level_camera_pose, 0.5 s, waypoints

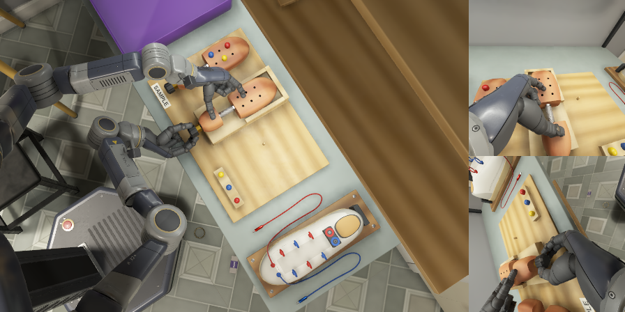R -107 1266 278, 84 15 52, 24 75 -62, 25, tips 15 28 124, 24 68 126, 6 67 126, -10 40 62, -21 39 56. L -5 1229 347, 34 75 -57, -80 -8 -59, 61, tips 19 6 124, 15 -97 125, 6 -44 74, -10 -40 66, -21 -39 60. Base. Camera 1329, 1 99 16, 100 -1 0
R473817319584515552524575438025t500500500i500500500m500500500r500500500l500500500 L499807337534575443420492441061t500500500i500500500m500500500r500500500l500500500 B500500500

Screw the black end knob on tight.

R474817320584515552475596513010t502509498i500496499m500495498r500501495l500501496 L499812337534576445419494442046t474480498i498502501 B500499500
